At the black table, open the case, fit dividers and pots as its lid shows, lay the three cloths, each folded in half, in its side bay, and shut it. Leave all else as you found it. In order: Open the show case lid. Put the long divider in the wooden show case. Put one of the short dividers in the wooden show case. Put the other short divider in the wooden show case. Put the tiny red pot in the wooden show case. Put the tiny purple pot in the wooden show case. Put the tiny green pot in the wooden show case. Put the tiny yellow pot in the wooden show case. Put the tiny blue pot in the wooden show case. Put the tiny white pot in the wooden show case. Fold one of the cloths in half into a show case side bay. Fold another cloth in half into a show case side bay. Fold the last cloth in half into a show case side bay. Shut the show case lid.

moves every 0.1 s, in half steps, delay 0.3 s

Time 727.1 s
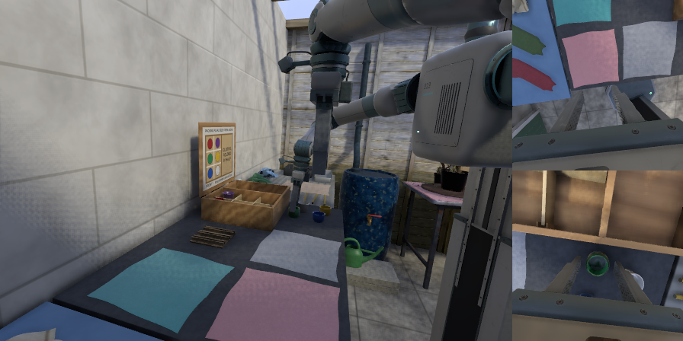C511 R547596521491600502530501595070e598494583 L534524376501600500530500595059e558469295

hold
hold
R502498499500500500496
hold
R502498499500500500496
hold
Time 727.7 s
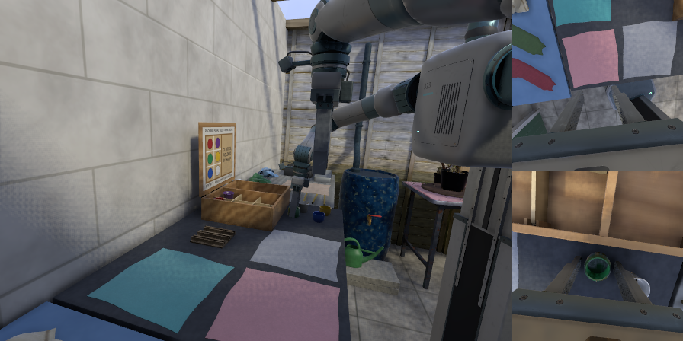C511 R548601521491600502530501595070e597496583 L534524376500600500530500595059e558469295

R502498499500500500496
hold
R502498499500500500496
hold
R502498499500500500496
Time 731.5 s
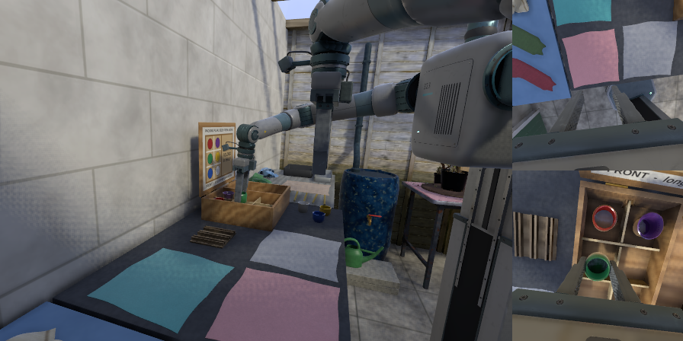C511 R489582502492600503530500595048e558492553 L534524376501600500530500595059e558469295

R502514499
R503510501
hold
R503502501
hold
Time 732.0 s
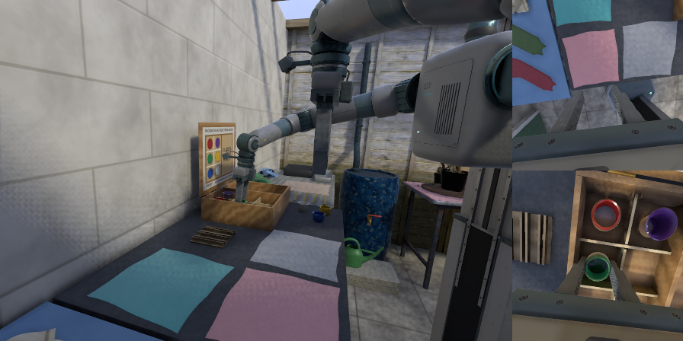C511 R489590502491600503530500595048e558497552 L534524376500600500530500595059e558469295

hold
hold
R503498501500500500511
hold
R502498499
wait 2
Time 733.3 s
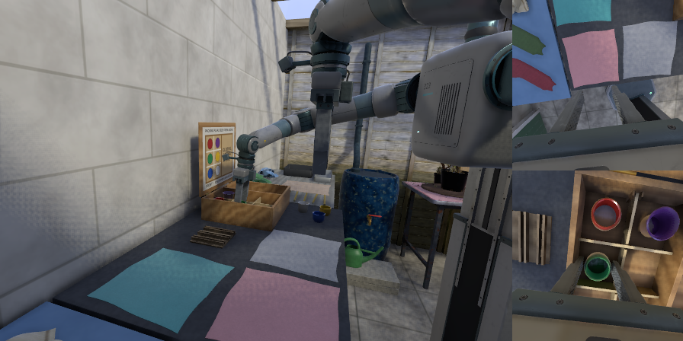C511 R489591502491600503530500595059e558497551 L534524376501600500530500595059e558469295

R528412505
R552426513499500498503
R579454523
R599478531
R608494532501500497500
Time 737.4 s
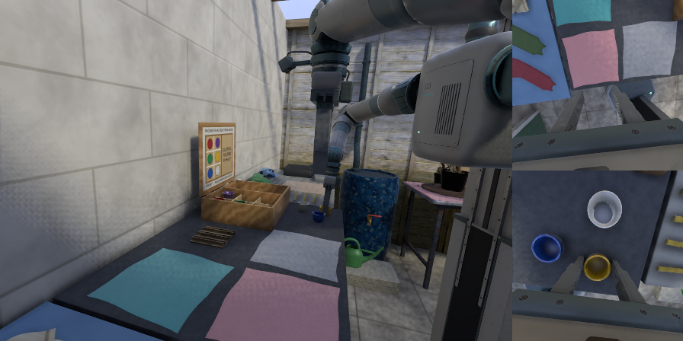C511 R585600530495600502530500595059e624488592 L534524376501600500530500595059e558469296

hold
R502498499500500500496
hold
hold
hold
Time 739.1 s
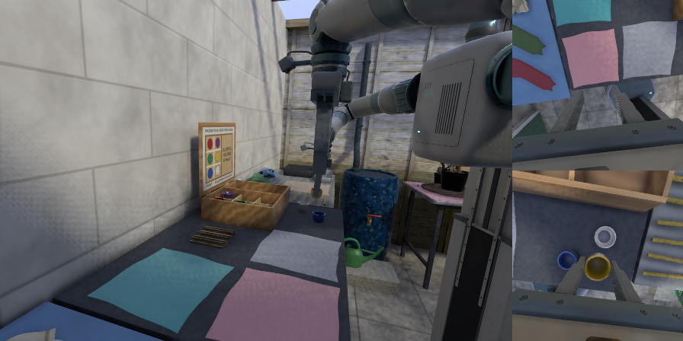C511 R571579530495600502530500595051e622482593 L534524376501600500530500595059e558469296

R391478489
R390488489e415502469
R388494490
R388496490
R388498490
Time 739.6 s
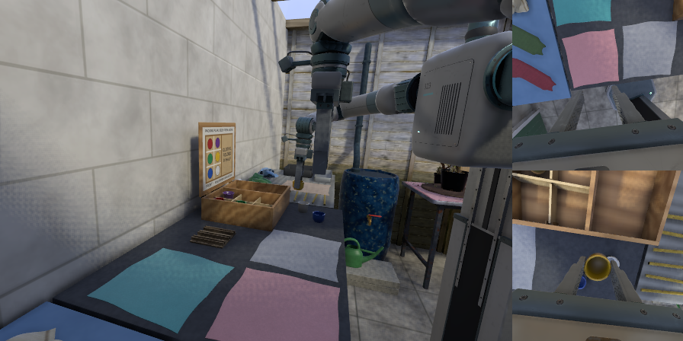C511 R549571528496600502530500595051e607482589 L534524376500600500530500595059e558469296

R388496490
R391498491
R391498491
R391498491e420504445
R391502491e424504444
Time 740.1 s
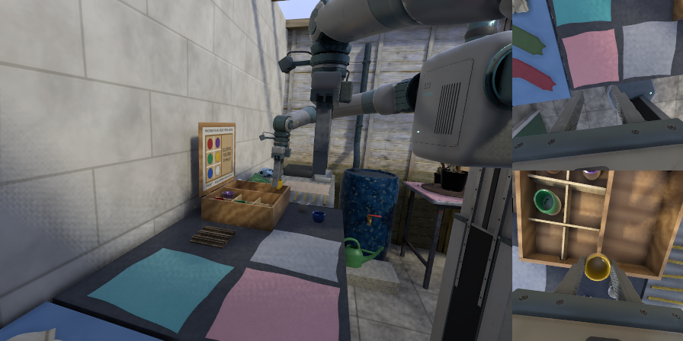C511 R525570526496600502530500595051e589483581 L534524376500600500530500595059e558469295

R407524492e431514444
R426548494
R457570496
R481578499
R496570500
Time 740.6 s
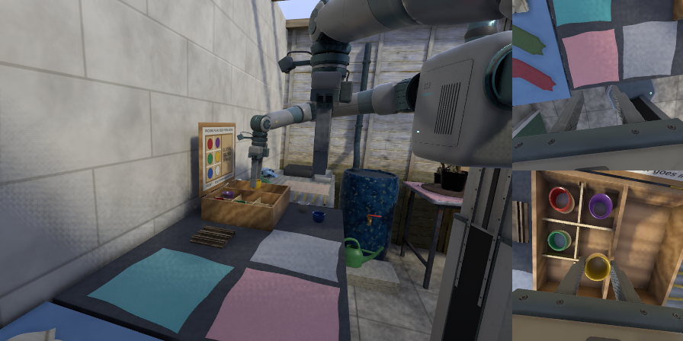C511 R502572525496600502530500595051e574485570 L534524376500600500530500595059e558469295

R503556501
R503536501
R504524498
R502514499
R502510499
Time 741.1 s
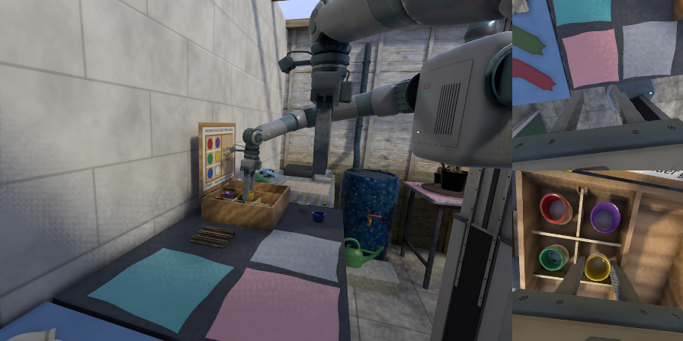C511 R496585524495600502530500595051e569492565 L534524376500600500530500595059e558469295

hold
hold
hold
hold
R502498499500500500510
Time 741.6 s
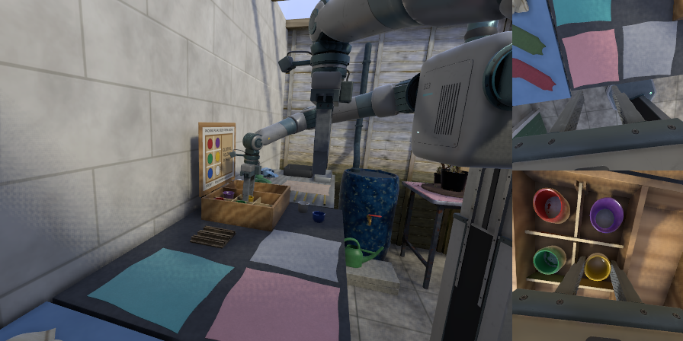C511 R496590524495600502530500595051e569494564 L534524376501600500530500595059e558469295

R502498499500500500509
hold
hold
hold
hold
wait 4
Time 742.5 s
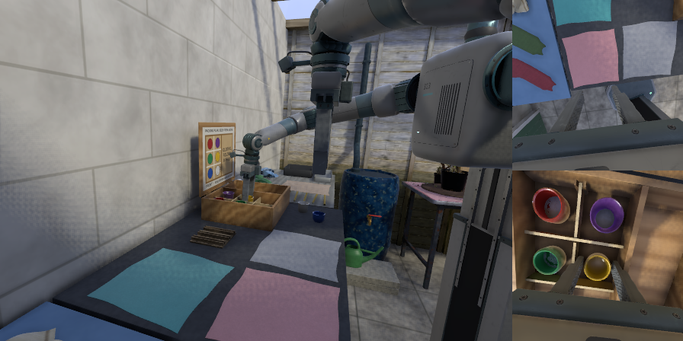C511 R496590524495600502530500595060e569494564 L534524376501600500530500595059e558469295

R504478500
R504454500
R504428500
R508412498
R528414494
R551426488499502498504
R580454484
R599478481498500496506e542484536
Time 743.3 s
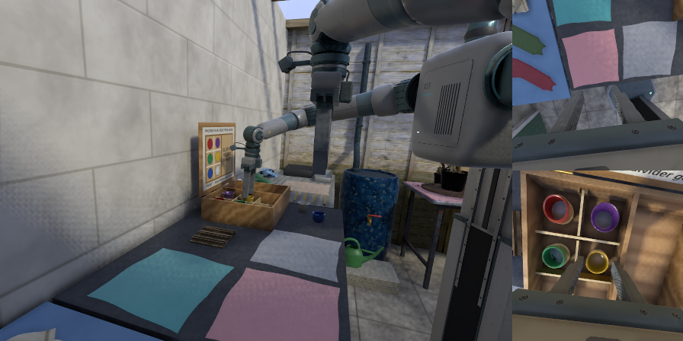C511 R496583524495600502530500595060e570490566 L534524376501600500530500595059e558469295

R609496479498500496500
R613502477497500495500
R615504476
R615504476499500494505
R615504476
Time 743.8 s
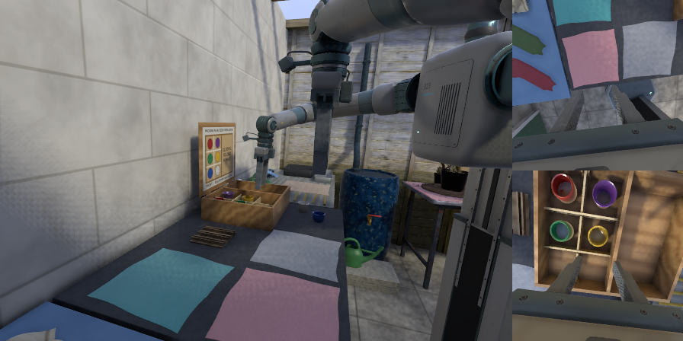C511 R512572521496600501530500595066e578484574 L534524376501600500530500595059e558469295

R613506477498500496500
R613512477498500496500
R613518477498500496500e538506520
R610524477e530508513
R608530477
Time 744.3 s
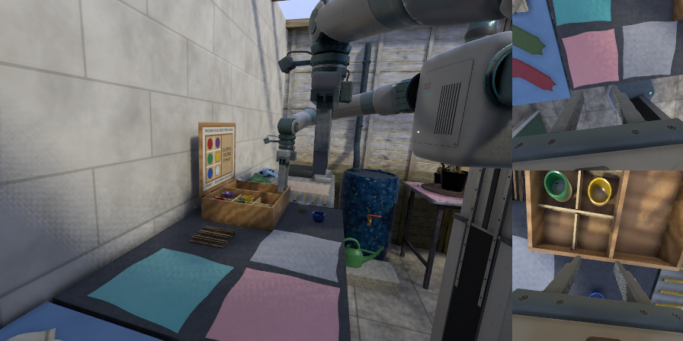C511 R536573516498600501530500595071e589485580 L534524376501600500530500595059e558469295

R607536478
R603542480
R590556481
R576570484
R549578489
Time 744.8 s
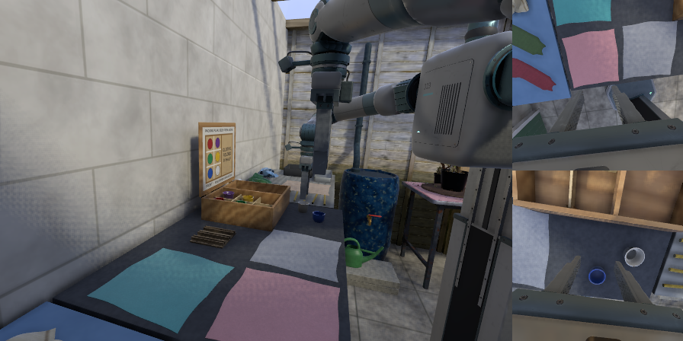C511 R558578512499600500530500595071e597488584 L534524376501600500530500595059e558469295

R528580494
R511570496
R507554496
R504532498
hold
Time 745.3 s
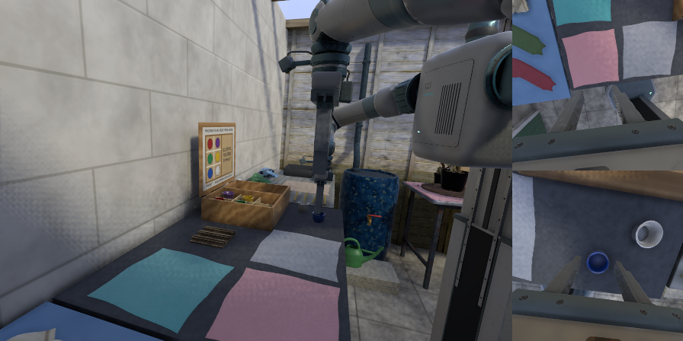C511 R572593509500600500530500595071e600496584 L534524376501600500530500595059e558469295

R502504499
R502500499
hold
hold
R502498499500500500496
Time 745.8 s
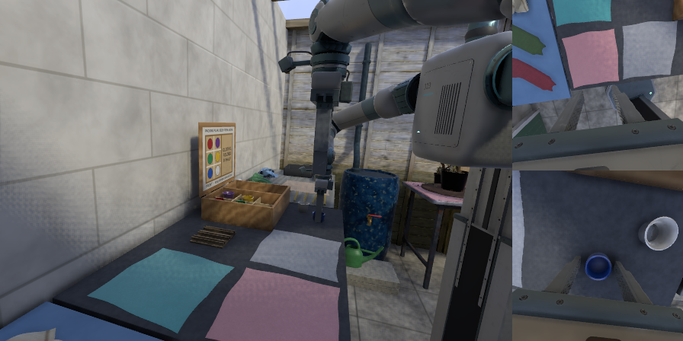C511 R573600509500600500530500595071e599500583 L534524376501600500530500595059e558469295

hold
R502498499500500500496
hold
R502498499500500500496
hold
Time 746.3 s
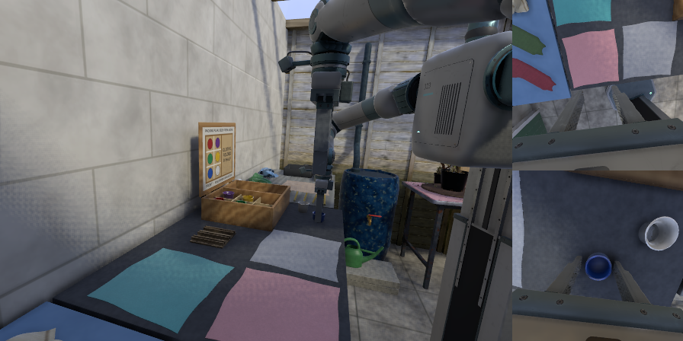C511 R573600509500600500530500595063e599500583 L534524376501600500530500595059e558469295

R502498499500500500496
hold
R502498499500500500496
hold
R502498499500500500496
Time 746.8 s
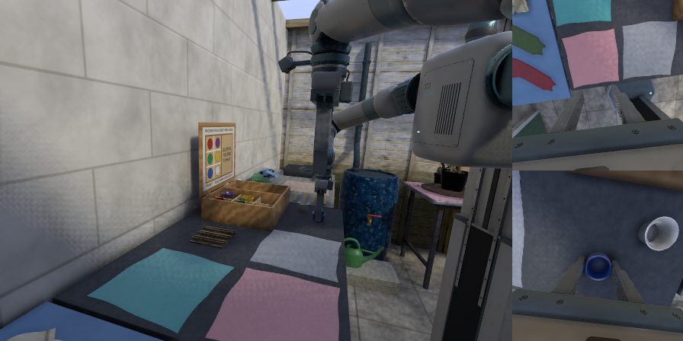C511 R573600509500600500530500595055e599500583 L534524376501600500530500595059e558469295

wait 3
R500478500
R496456502e495474503
R489428501
R482412501
R462408493
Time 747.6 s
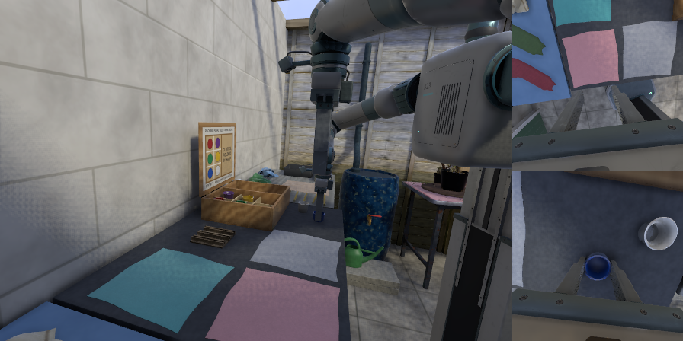C511 R573600509500600500530500595051e599500583 L534524376501600500530500595059e558469295

R440416485
R421424477
R410432474
R405440472
R402450471e430478463
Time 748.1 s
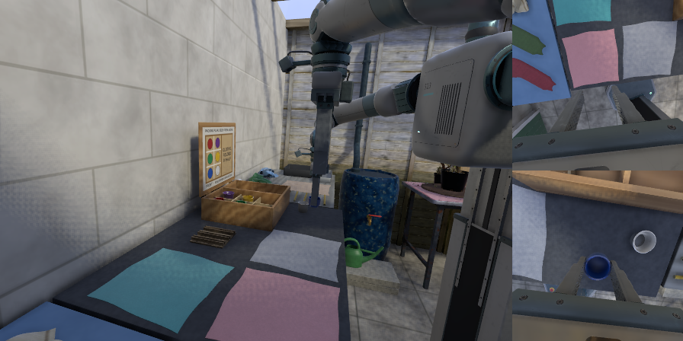C511 R565582508500600500530500595051e597491584 L535524376500600500530500595059e558469295

R398464471e425482454
R393476471501498502500
R389486472
R387492473
R387496473
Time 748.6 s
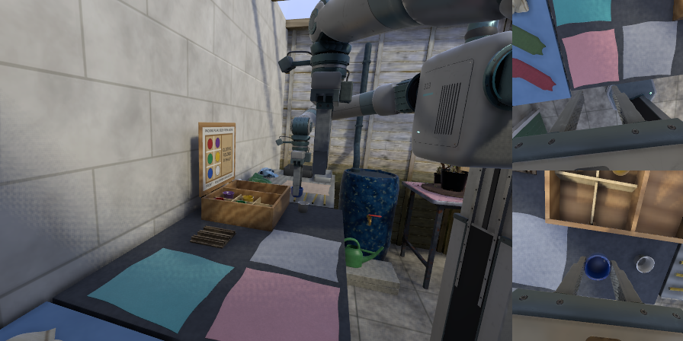C511 R544571502501600500530500595051e583487577 L534524376500600500530500595059e558469296

R390502473
R405524476
R424550482
R455570488
R479578495
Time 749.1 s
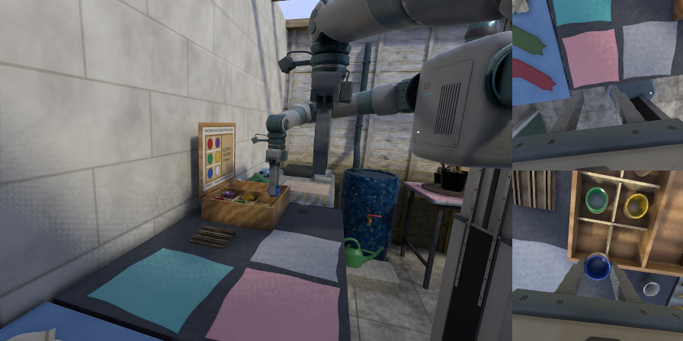C511 R520571496501600500530500596051e569487566 L534524376500600500530500595059e558469295

R496572500
R503558501
R503540501e493516488
R502524499
R502514499
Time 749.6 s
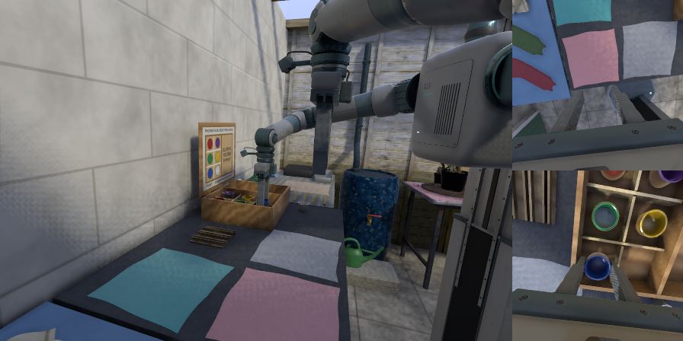C511 R512585495500600500530500596051e564494559 L534524376500600500530500595059e558469295

R502510499
R503506501
hold
hold
hold
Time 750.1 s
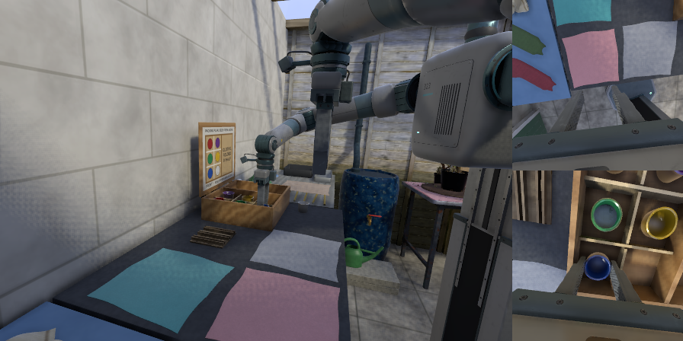C511 R512590494500600500530500595051e563496558 L534524376501600500530500595059e558469295

hold
R502498499500500500510
hold
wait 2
R503498501
hold
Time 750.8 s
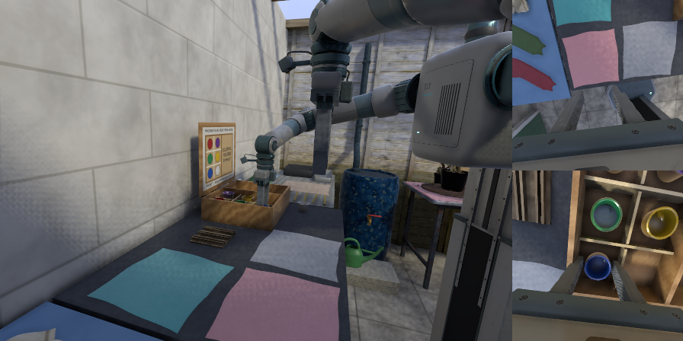C511 R512590495500600500530500595061e563496558 L534524376501600500530500595059e558469295

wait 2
R502480499
R504458498
R504430498
R507416501
R520414512
R535424527500500500503
R556450545
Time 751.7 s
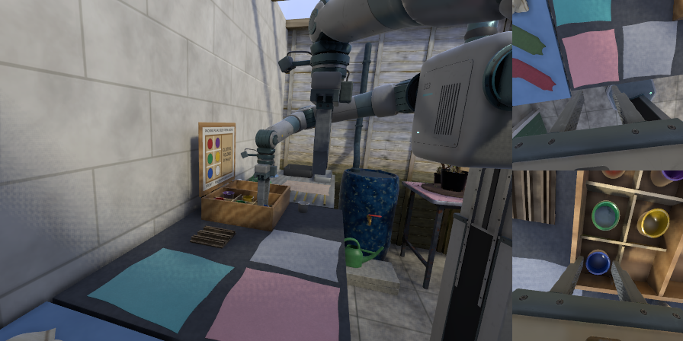C511 R512585494500600500530500596061e563494559 L534524376501600500530500595059e558469295

R571476559
R581494570
R583500573499502498503
R585502572
R584502571
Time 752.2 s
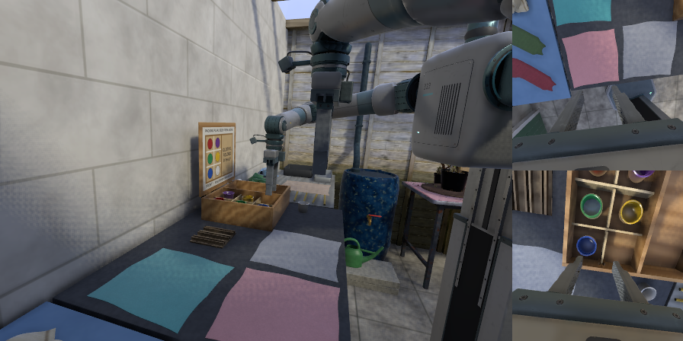C511 R520572501499600500530500596064e571487567 L534524376501600500530500595059e558469295

R584502571502500499500
R584502571502500499503
R584502571
R584502571
R582502571
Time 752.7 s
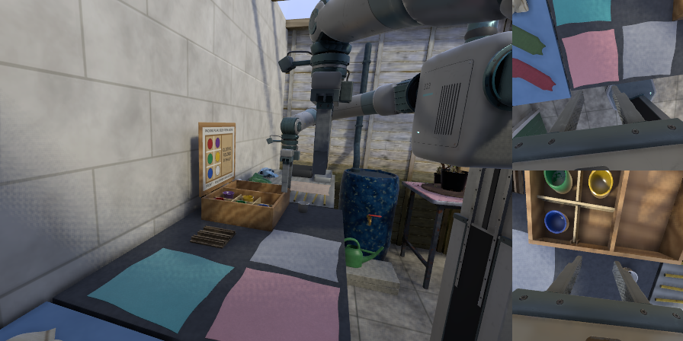C511 R539572517500600500530500595070e589485581 L534524376501600500530500595059e558469295

R581508570500500500503
R570530558
R554556546
R532582526e513512502
R516596512e483520493
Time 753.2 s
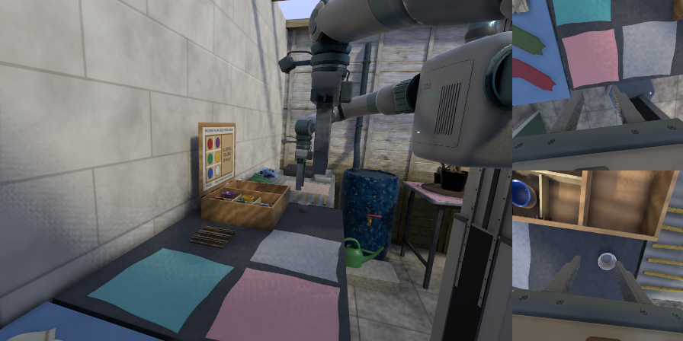C511 R556574532500600500530500595073e611482590 L534524376501600500530500595059e558469295

R504594503e468530488
R503586501e468530488
R504570500e473530488
R504552500
R504530498
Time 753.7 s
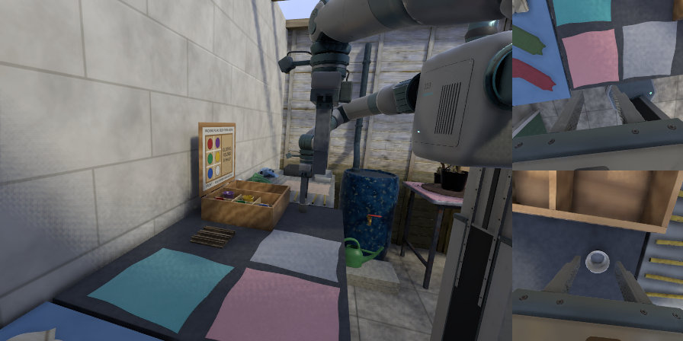C511 R561591537500600500530500595073e615485591 L534524376501600500530500595059e558469295

R502514499
hold
hold
hold
R502498499500500500496
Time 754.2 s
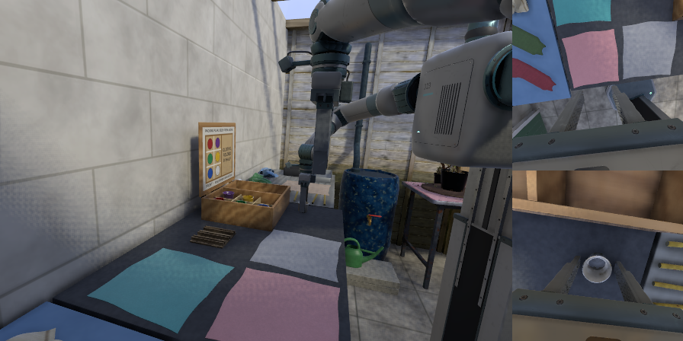C511 R561600537500600500530500595073e612489590 L534524376500600500530500595059e558469295

hold
R502498499500500500496
hold
R501498497500500500496
hold
R502498499500500500496
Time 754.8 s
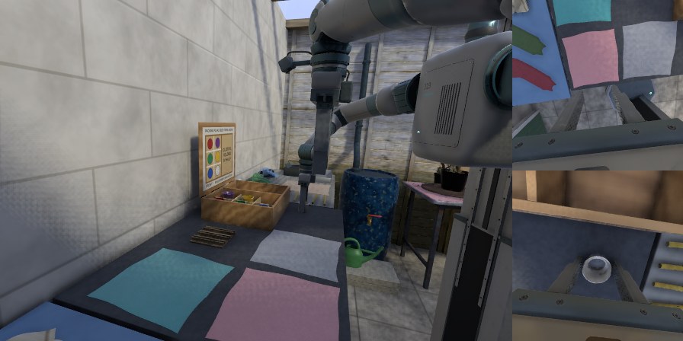C511 R561600537500600500530500595065e612489590 L534524376501600500530500595059e558469295

hold
R502498499500500500496
hold
R502498499500500500496
hold
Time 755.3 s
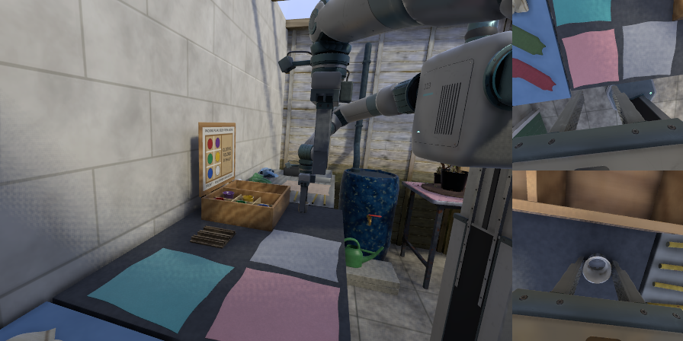C511 R561600537500600500530500595057e612489590 L534524376501600500530500595059e558469295

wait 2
R502478499
R502454499
R501428497
R501412497502500499500
R499398498
R497392499
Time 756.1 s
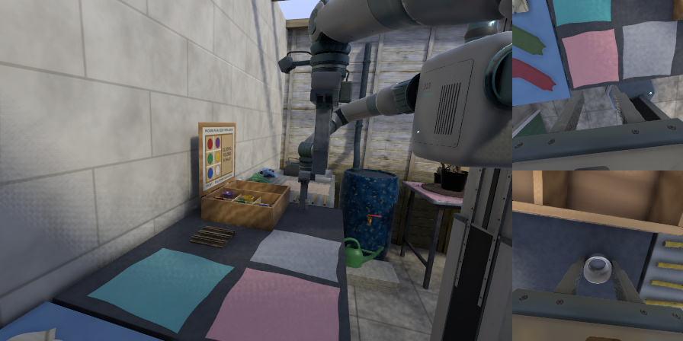C511 R561598537500600500530500595053e613488590 L534524376501600500530500595059e558469295

R486396492500498500500
R471406484
R445436471
R422466458e414504476
R408490452e395510466
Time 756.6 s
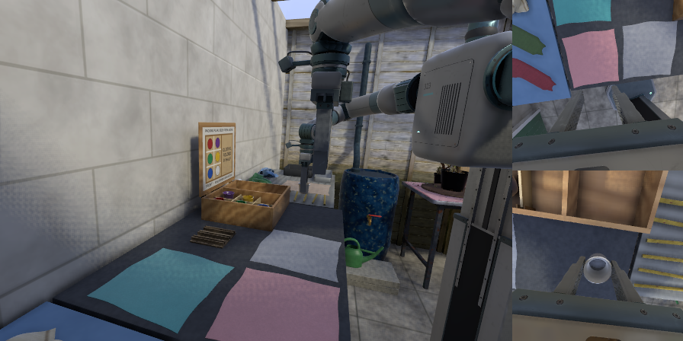C511 R560576537500600500530500595053e618481592 L534524376500600500530500595059e558469295

R402498449e392510461
R402500449e394510455
R403498448
R403498448
R404504450
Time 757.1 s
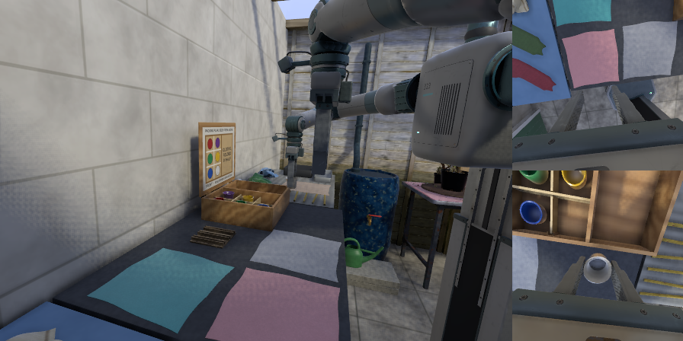C511 R542570528501600500530500596053e602482587 L534524376501600500530500595059e558469296

R419528455
R438554465
R464574481
R485578492
R497568499
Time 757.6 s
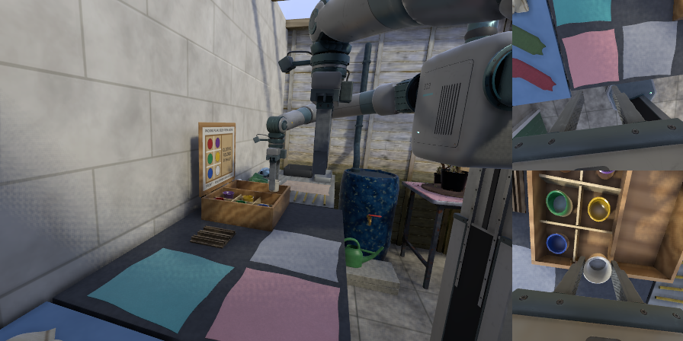C511 R523573518501600500530499596053e583484577 L534524376500600500530500595059e558469295

R502554499
R502536499
R502522499501500502500
R502514499
R502510499
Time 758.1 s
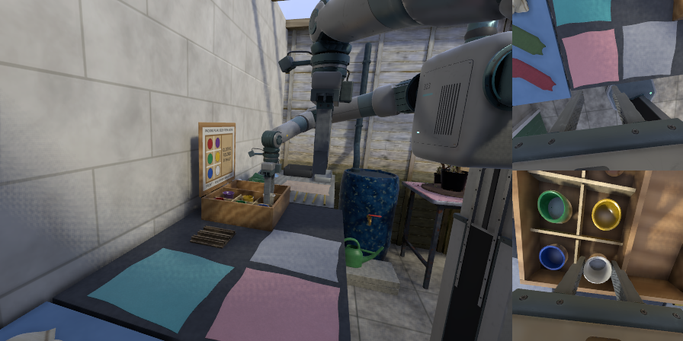C511 R519587517500600500530500595053e578492572 L534524376500600500530500595059e558469295

hold
hold
hold
R503498501500500500510
R503498501500500500508
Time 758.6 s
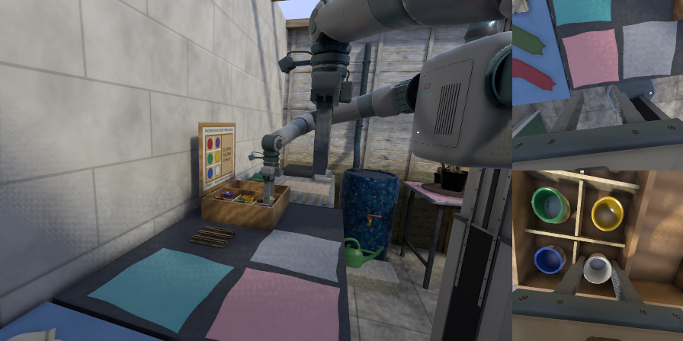C511 R519590517500600501530500596053e577494572 L534524376501600500530500595059e558469295

hold
R502498499
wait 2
R502480499 L508506507
R502458499 L513512516500500500497
R502432499e499466507 L519522526
R503416496e500458509 L524528535
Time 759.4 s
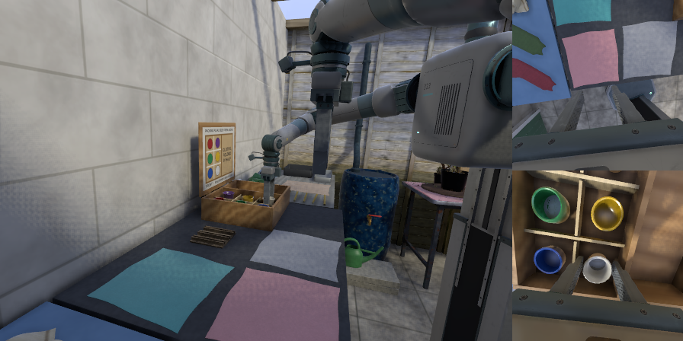C511 R519590517500600501530500596061e578494572 L534524376501600500530500595059e558469295

R503410489 L529538546
R504412473500502500497 L535544556
R503434446 L538552566500502500500
R503460421500502500500 L539554572500504500497
R505482404499504498500 L541558576
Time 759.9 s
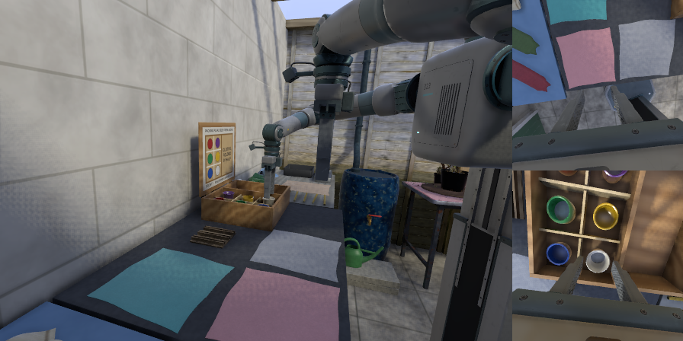C511 R519578516499600501530500595061e578487573 L538529382501600500530500595056e554472299

R505492397 L543558575503504501500
R505494392499504498500 L544558576
R505494392500504500496e435506435 L544558576501504502500e462542580
R505494392500504500500 L542558577e463542586
R506496394500504500500 L542558577500504500497
